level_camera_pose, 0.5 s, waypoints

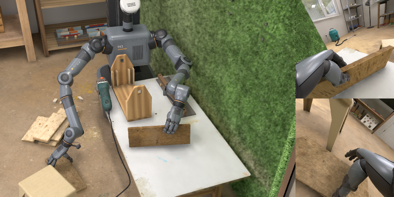R -501 1660 1569, 3 100 -4, -83 0 -55, 96, tips 17 -19 119, 30 112 120, 6 113 121, -19 113 118. L 115 1298 1493, -36 92 -13, 5 16 99, 10, tips 17 -31 124, 25 -58 124, 6 -57 124, -13 -56 121. Base. Camera 1711, 1 59 81, 100 -1 0
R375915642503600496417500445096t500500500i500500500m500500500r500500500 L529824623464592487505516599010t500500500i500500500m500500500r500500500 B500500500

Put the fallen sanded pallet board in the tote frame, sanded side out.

R374915643505600498416503446096 L529824623464592487505516599000t504464483i499517493m500512494r499503499
